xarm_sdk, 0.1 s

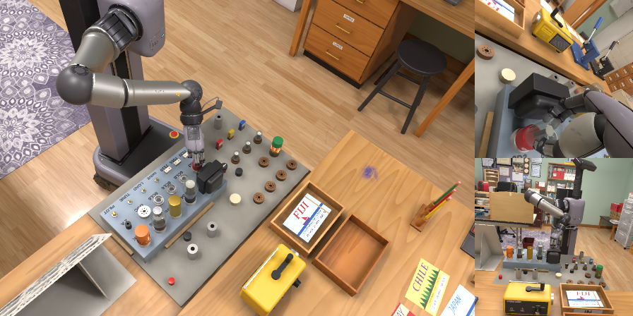R 430 -271 132, 2 1 -100, 58 -82 1, 21, tips 13 21 104, 21 54 105, 6 55 104, -9 36 47. Base. Camera 733 -843 1089, -17 54 -82, 89 44 11
arm.set_servo_cartesian([430.0, -271.0, 132.2, 179.7, -1.1, 35.4])
arm.set_gripper_position(217)
arm.move_thumb(13.3, 21.3, 104.0)
arm.move_index(20.7, 53.6, 105.0)
arm.move_middle(5.9, 55.3, 104.2)
arm.move_ring(-8.9, 36.1, 47.0)
base.move(0.0, 0.0, 0.0)

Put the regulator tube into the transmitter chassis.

arm.set_servo_cartesian([430.0, -271.2, 137.9, 180.0, -0.9, 35.4])
arm.set_gripper_position(62)
arm.move_thumb(15.5, 46.5, 95.1)
arm.move_index(18.3, 40.4, 100.6)
arm.move_middle(4.8, 44.3, 100.0)
arm.move_ring(-8.8, 36.1, 47.0)
